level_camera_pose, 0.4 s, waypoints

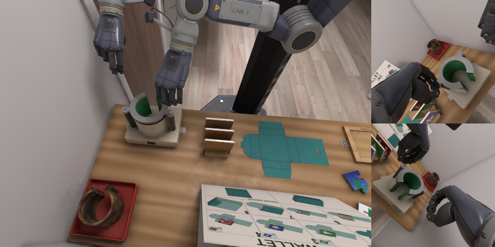R -217 414 452, -19 97 -12, 7 -11 -99, 20, tips 15 30 124, 23 65 125, 6 65 125, -10 43 56, -22 42 51. L -55 438 352, 1 100 0, 46 -1 89, 20, tips 15 -29 124, 21 -65 125, 4 -64 125, -12 -58 122, -28 -60 109. Base. Camera 640, -2 86 50, 100 2 0
R446603363481597488507489401020t500500500i500500500m500500500r500500500l500500500 L486609338501600500546499589020t500500500i500500500m500500500r500500500l500500500 B500500500

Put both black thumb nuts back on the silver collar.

R448608343495600497509497400005t502513496i499494499m501492497l501500500 L486611332500600500577500564006t501488497i500508498m500505498
